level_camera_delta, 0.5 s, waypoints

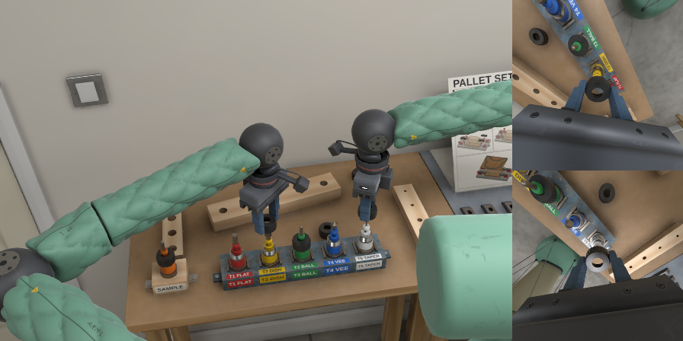R 189 877 930, 0 100 0, 39 0 92, 41. L -35 877 902, 0 100 0, -61 0 -79, 41. Base. Camera 1041, -4 63 78, 100 7 0

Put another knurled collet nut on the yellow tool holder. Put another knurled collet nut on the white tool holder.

R500502500500500500490 L500502500500389500490 B500500500
